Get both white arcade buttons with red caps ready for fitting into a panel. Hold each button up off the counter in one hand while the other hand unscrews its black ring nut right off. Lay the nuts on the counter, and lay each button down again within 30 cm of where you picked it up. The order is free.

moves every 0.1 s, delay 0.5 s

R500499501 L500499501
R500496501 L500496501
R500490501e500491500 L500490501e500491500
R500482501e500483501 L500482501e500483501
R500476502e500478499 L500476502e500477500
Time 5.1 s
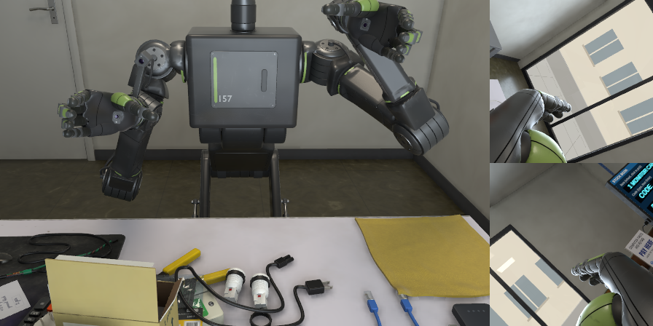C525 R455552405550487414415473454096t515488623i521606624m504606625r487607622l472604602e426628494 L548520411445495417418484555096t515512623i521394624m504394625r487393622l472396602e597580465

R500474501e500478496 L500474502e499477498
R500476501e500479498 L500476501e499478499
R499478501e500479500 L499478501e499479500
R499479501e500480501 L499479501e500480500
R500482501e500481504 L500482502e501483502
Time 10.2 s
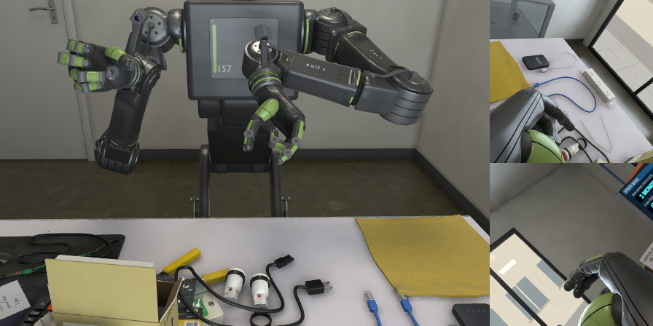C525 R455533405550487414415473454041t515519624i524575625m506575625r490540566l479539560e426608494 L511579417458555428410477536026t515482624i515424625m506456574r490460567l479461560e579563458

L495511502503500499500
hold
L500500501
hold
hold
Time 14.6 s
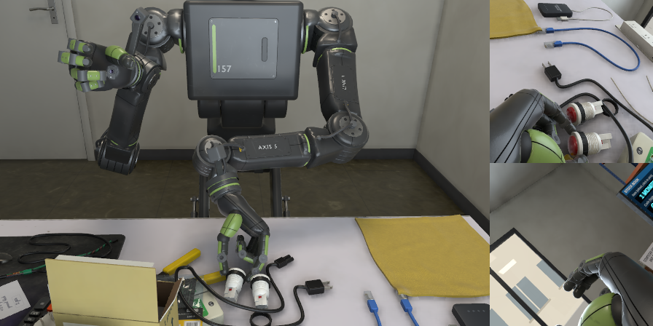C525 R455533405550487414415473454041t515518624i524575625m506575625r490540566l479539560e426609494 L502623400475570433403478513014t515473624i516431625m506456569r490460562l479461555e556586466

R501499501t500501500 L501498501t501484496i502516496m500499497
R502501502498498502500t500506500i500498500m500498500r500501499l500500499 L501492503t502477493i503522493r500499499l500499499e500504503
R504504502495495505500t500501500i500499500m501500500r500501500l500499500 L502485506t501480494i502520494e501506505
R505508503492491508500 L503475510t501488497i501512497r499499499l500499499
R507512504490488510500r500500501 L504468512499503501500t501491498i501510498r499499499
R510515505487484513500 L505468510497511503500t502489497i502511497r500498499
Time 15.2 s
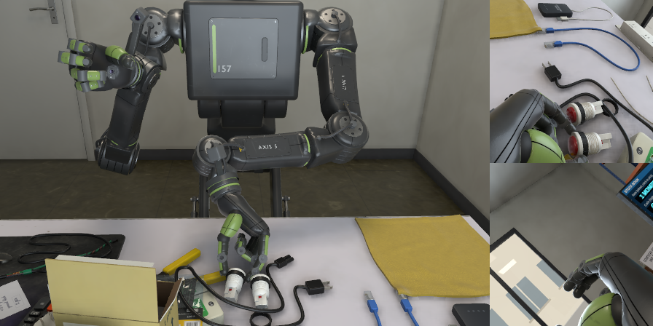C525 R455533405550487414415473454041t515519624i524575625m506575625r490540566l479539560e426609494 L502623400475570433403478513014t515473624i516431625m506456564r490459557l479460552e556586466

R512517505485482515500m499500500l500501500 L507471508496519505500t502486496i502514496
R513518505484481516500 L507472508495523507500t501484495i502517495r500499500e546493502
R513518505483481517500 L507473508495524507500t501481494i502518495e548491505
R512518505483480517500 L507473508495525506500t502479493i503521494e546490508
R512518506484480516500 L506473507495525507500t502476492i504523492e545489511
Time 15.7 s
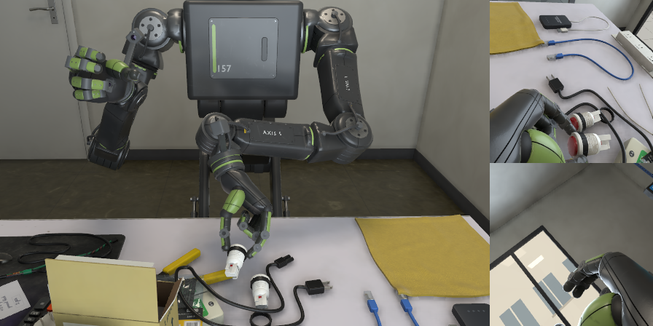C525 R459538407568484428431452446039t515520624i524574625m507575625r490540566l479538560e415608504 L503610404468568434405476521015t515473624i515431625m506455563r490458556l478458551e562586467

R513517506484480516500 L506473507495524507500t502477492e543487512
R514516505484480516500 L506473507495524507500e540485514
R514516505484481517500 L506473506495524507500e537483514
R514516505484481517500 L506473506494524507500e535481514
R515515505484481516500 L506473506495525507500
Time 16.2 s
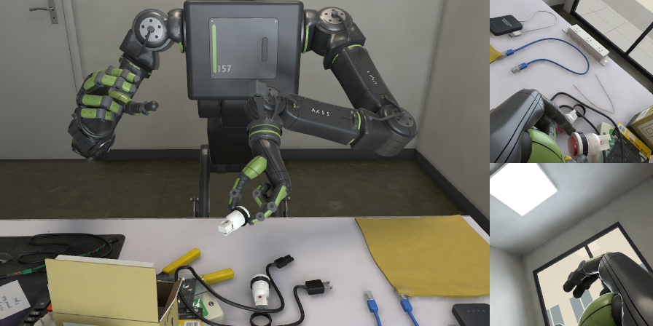C525 R466550410592492461471420448039t515520624i524574625m506575625r490540566l479539560e406604505 L505595408434556450428469562014t515472624i515432625m506455563r490457556l478458551e587581470

R518512505486483514500 L506473506495524506500
R526511504492490509500 L505475505495522506500
R531509503497496503500 L504479504496519506500
R527506503 L503484503497514504500
R518503502 L502489502498509502500t502480494i502520494
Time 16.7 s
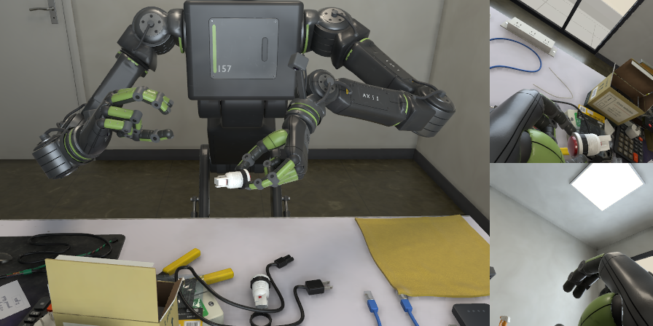C525 R474560414599515496513405473039t515520624i524574625m506575625r490540566l479539560e405595489 L506580413411543482467471590014t515472624i516432625m506455563r490457556l478458551e606571477

R508501502 L501494501t502488497i501512497m500500499r500500499
L500498500500501501500t501491498i501509498
R500499501
hold
hold
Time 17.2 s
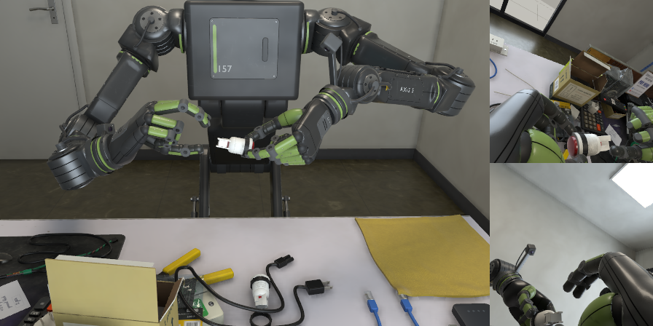C525 R487565415597522504522404482039t515520624i524574625m506575625r490540566l479539560e411595483 L508570416406535507499476597014t515472624i515432625m506455563r490457556l478458551e613563480

hold
L499499502
R499499501
hold
hold
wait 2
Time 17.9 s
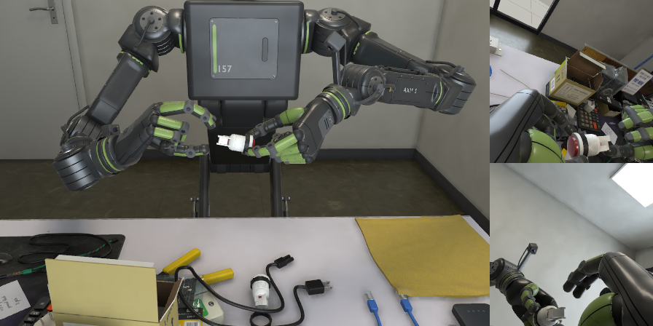C525 R487565415597522504522404482039t515520624i524574625m506575625r490540566l479539560e411595483 L508569415406534508500476597015t515474624i515432625m506455562r490457555l478458551e613563480

Le495513501
L499499501e491523502
Le489525502
Le488524502
L500498501e487524503
Le488519502
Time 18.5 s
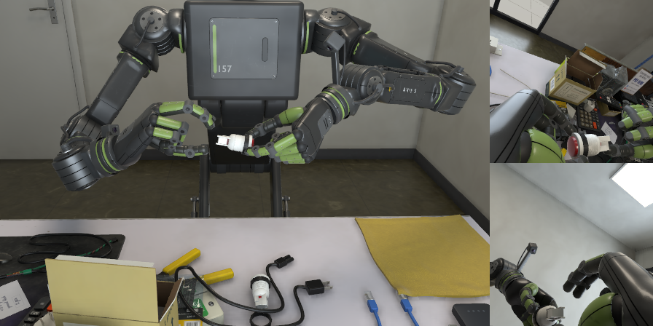C525 R487565415597522504522404482039t515520624i524574625m506575625r490540566l479539560e411595483 L508569416406534508500476597015t515474624i515432625m506455562r490457555l478458551e613565480

L500499501
hold
hold
R499498501501500500500 L500499501499500502500
R497498501502501500500 L500499501497500503500
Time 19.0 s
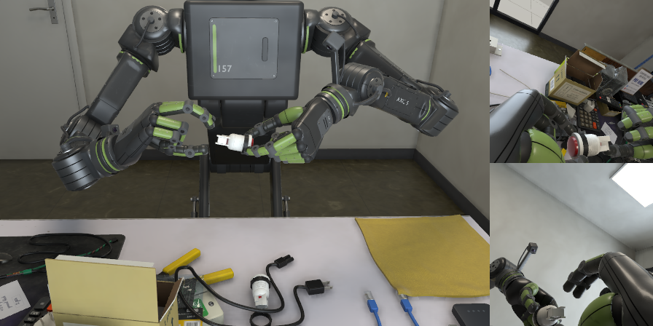C525 R487565415597522504522404482039t515520624i524574625m506575625r490540566l479539560e411595483 L508569416406534508500476597015t515474624i515432625m506455562r490457555l478458551e606577481

R498499502505502501500e498502504 L500498501494499503500
R501499502508502500500 L500498501492499502500
R509500502509502500500 L500499502491498501500
R517503502510502500500 L500499502489497500500
R522504502511503500500 L500499502489497500500
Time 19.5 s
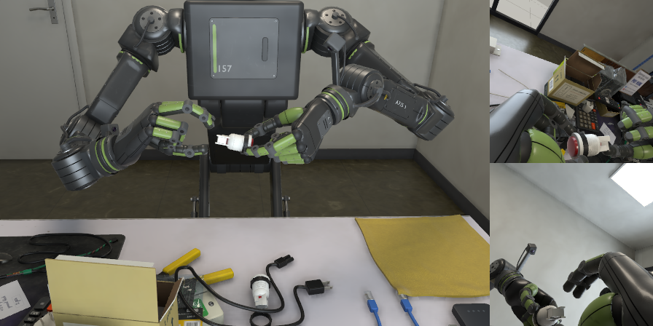C525 R487565415597522503522405480039t515520624i524574625m506575625r490540566l479539560e410595484 L508569415406532508500478597015t515474624i515432625m506455562r490457555l478458551e606579482

R523504502511503501500 L500498502489498500500
R521504501509502501500 L499498503490498500500
R517503501507502500500 L499499502492498500500
R512502502506502500500 L500499501494499501500
R507500502504501500500 L500499501496499500500
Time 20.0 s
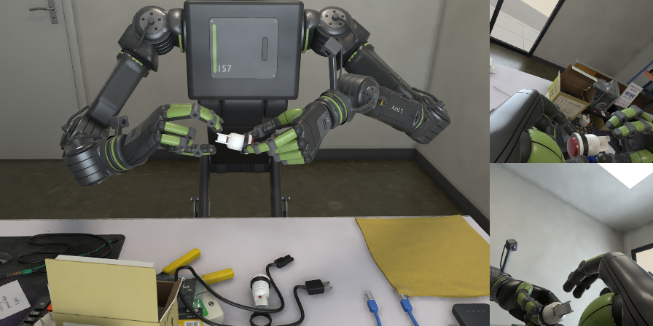C525 R493567416598522503522410462039t515520624i524574625m506575625r490540566l479539560e410597486 L508569415405532498497496600015t515474624i515432625m506455562r490457555l478458551e606583486

R503499501
hold
hold
hold
R500498500499500500500t500504500i500495500m500495500 L500499501501500500500
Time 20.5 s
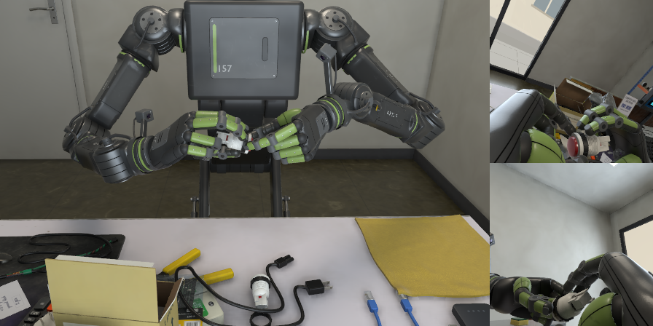C525 R501569416597522503521416450039t515520624i524574625m506575625r490540566l479539560e411597486 L508569415405531491494510599015t515474624i515432625m506455562r490457555l478458551e606586489

R501498499497499500500 L500499501503500500500
R501498500493498500500t500504500i500495500m500495500 L500499501507501500500
R500499501488497500500t500503500i500497500m500496500 L500499500512503501500
R500500501477495499500t500502500i500499500m500499500 L500500498523505501500
R500499501468493499500t500511498i499495499m500496499r500500498l500500498 L500500497532507500500
R500499501468493499500t501520494i499491497m500492496r500500497 L500499497532508500500t501489497i502511497m500500501
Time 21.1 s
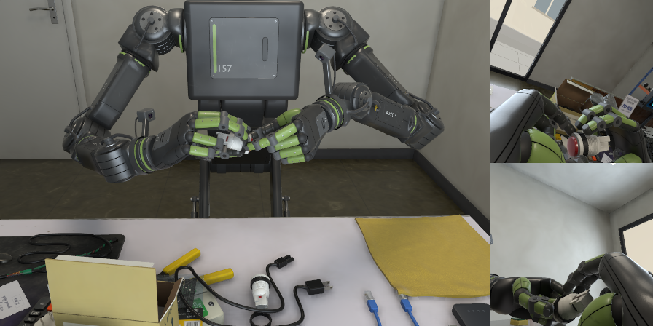C525 R501568416597522504521415452033t515523624i524570625m506571625r490540566l479539560e412597485 L508569415405531492494507600015t515474624i515432625m506455562r490457555l478458551e605586489

R500499501472494499500t501522493i499489497m500490496l501500497 L500500499527507500500t501486496i502514496
R500499501483496500500t500522494i499488497m500489496r500500497 L499500501516505500500t502490498i501509498
R500498501494498500500t499519494r500500497l501501498
Rt499516495i499492498r500500497l500500498 Lt503488497i501512497
Rt498513496i499494498m500492497r500500497l500500498 L499499503500500500500t503485496i501515496
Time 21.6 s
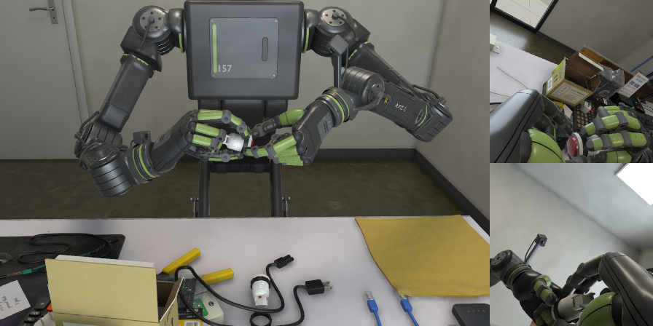C525 R501569416597522503522403495026t517526624i523567625m506568625r490540564l478539558e421597479 L508569415405528514503464593015t514473624i516432625m506455562r490457555l478458551e605577480

Rt498509498i499496499m500495498 L499499502t504481495i502518495
R501499500501501501500t499503500i500499500m500498500r500500501l500500501 L499499502499500500500t504479494i503521494
R501499501503501501500t500499500i500501500m500501500 L498499502497499500500t504477492i503523492
R501499501507502500500t500498500i500503500m500504500 L498499502493498500500i503524492
R501499501513503500500t500496500i500505500m500506500 L498499503487497500500
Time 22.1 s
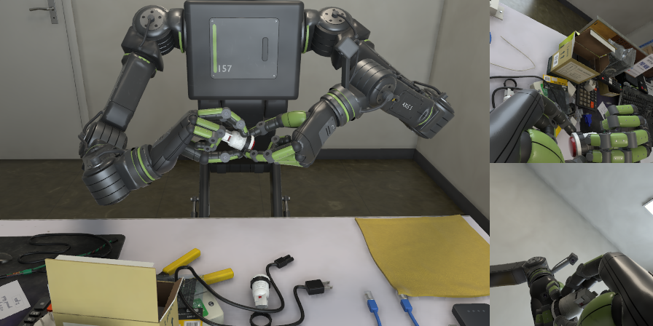C525 R501568416597522504521403510023t517528623i524565625m506567625r490540560l479540555e424596476 L508569415406525522508451587014t514473624i515432625m506455563r490457555l478458551e604575477

R501499501524505501500t499494500i500509501m500507500r500500502l500500502e489508515 L499498504476495499500t503478493
R500498501532507501500t498493500r500500503l501499502 L500498505467492499500
R499498501532508501500t498496500r499500503l501499502 L500497505467492500500
R499499501528507500500i500501500l500500502 L499497505472494500500
R499499500517504500500r500500502 L499498503483497500500
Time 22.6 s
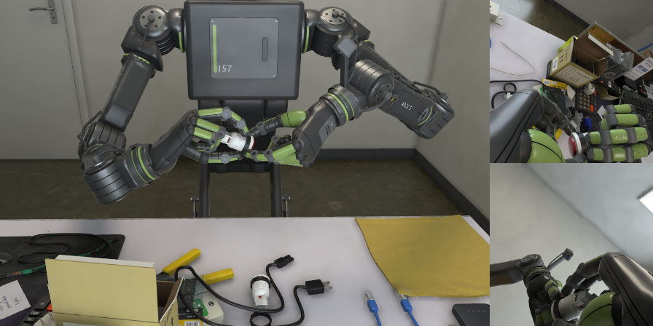C525 R502569415597522503522403499031t517523624i524569625m506571625r491540561l479540555e422597478 L508569415405527517505460591013t515472624i515432625m506455563r490457555l478458551e605577479

Rt500501500l500500501
R500499501500501500500 L500499500499499501500t501485496i503516496m500500499
L500500501t500492498i502509498
hold
Rt500504500i500495500m500496500
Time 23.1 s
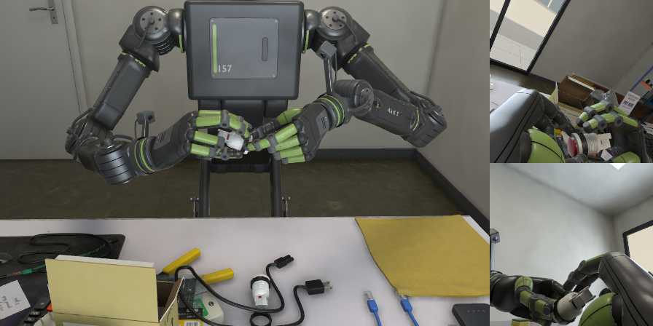C525 R501568416597522504521416450042t515518624i524575626m506575625r490540565l479539559e411597485 L508569416406532491494509599013t515472624i515432625m506455563r490457555l478458551e606586489

R500499500499499500500 L500499501501500497500t501490498
R500499500497499500500t500504500i500495500m500496500 L500498500503501494500
R500499501493499500500t500504500i500496500m500496500 L500498500507502495500
R500499501487497500500i500497500m500496500 L500499499513503498500
R500499501477494499500t499500500i500499500m500501500 L500500498523505500500
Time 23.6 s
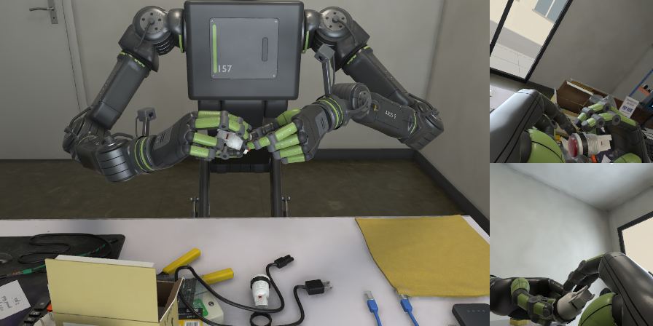C525 R501568416597522503521416449039t515519624i524574626m506574625r490540566l479539559e411597486 L508569416405531490493510599014t515473624i515432625m506455562r490457555l478458551e606587489

R500499502468492499500t500509498i499495499m500497499r500500499l500500499 L500500497532507501500
R500500502467493499500t501519495i499491497m500493497r500500497l500500497 L500500497533508501500t501489497i501511497m500500501
R500499501471494499500t502524492i499489496m500490496l501500497 L499500499528507500500t502487496i502513496
R500499501483496500500t501520494r500500497 L498499501516505500500t502491498i501510498
R501498502494498500500t499517495i499491498m500491497r500500497l501501498 Lt503488497i501512497
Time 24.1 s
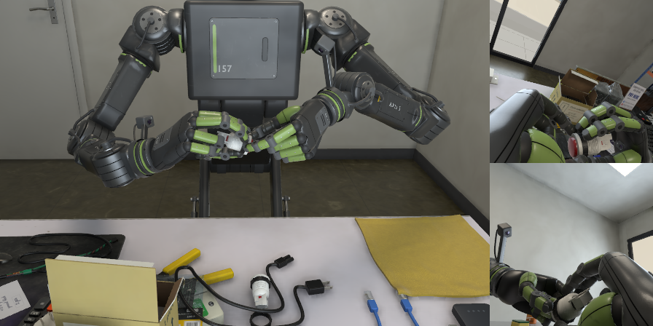C525 R501568415597522504522407470030t515523624i524568626m506569625r490540566l479539559e416598483 L508569415407537502498489599014t515473624i516432625m506455562r490457555l478458551e606580483

Rl501501498 L499498503501500500500t504485496i501514496
Rt497511497i499493499m500494498r500500497l500500498 Lt505482495i502517495
Rt496508498i499495499m500496499l500500498 Lt505480494i502519494
Rt497506499i499497499m500497499 Lt506476492i503522492
R500500500501500500500t499502500i500499500m500499500r500500501l501500500 L499500501499500500500
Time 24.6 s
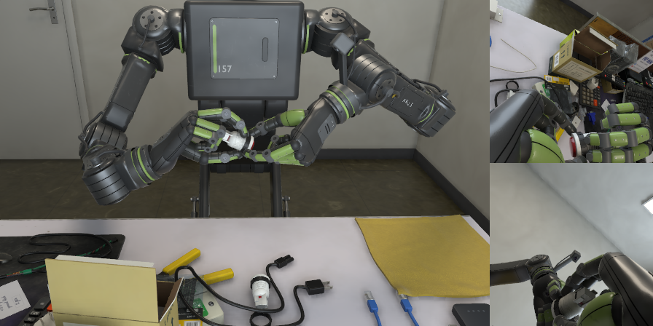C525 R501569416597522503522403510023t518528623i524565624m506567624r490540562l479539556e424596476 L508569415408529525508451587014t513473624i516432625m506455563r490457555l478458551e603573475

R500500501503501501500t501500500i500501500m500501500l500500501 L499499501497500500500i503522493
R501499501507502501500t501498500i500503500m500504500 L499499502493498500500
R501499501512503500500t500496500i500505500m500505500l500500501 L499498503487497500500
R501499501523506501500t498493500i500509500m500507500r500500502l500500502e490508515 L499498504476494499500
R500498500532508501500t497494500r499501504l500500503 L500498504467492499500t502478493
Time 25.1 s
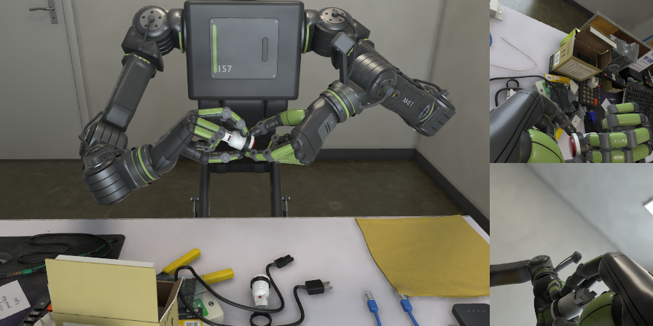C525 R501569416598522504521403510025t517526624i524566625m506567625r491540559l479540553e424596476 L508569415408529525508451587013t514472624i516433624m506455563r490457555l478458551e603573475

R499497500533508500500l500500503 L500497506467493500500
R499498501528507500500t499499500r500500503 L499497506472494500500
R499499501516504500500r500500502l500500502 L499498503483496500500
R500499500505501500500r500500502 Lt501481494i503519494
Lt500489497i502512497m500500499
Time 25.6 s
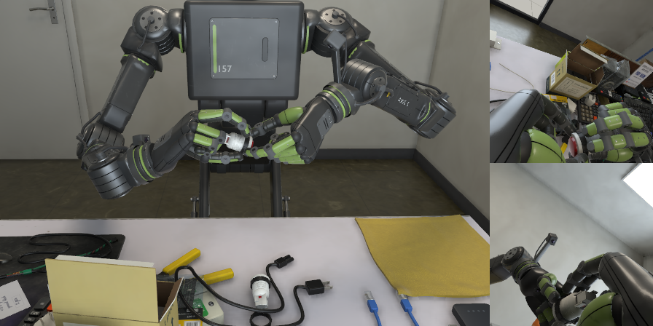C525 R502568415597523503523406475040t516519624i524575625m506575625r490540562l479540556e418599483 L508569415407537506500484599013t517472624i515432625m506455563r490457555l478458551e606578482

R500499501500500500500 Lt500492498i501509498
R500499502l501499501
Rt500505500i500496500m500496500 Lt500491498
R500500501499500500500 L500498501501500496500
R500500501497499500500m500496500 L500498501503500493500
